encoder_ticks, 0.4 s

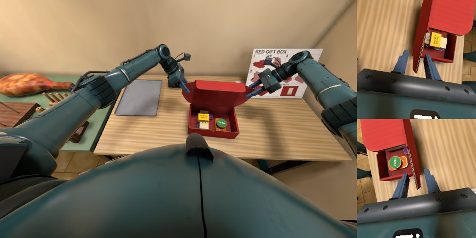R joints 71 32 -59 32 100 -91 -94, 602 -288 187, -3 59 -80, 100 1 -3, 36. L joints 69 13 -66 48 96 -74 -63, 601 23 184, -3 -59 -81, -100 -1 4, 36. Torso joints 467. Base. Head 7 55. Camera 101 9 605, 58 7 -81, 12 -99 0
2850,2408,1378,2415,3189,1016,976,36,2838,2197,1296,2591,3135,1206,1328,36,467,0,0,2048,2128,2669

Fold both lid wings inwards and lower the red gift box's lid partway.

2851,2411,1376,2422,3186,1018,981,0,2841,2195,1293,2590,3131,1205,1332,0,467,0,0,2048,2128,2669
